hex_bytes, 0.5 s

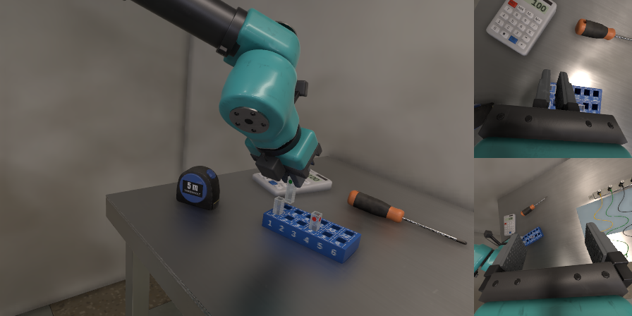R 202 -62 230, 57 63 53, 52 23 -83, 94. L 117 197 548, 45 71 55, 78 0 -63, 12. Camera 284, 3 31 95, 99 -10 0

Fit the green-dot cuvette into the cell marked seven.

8007FE8018018008000007F37F780F7F87F27FFE5C
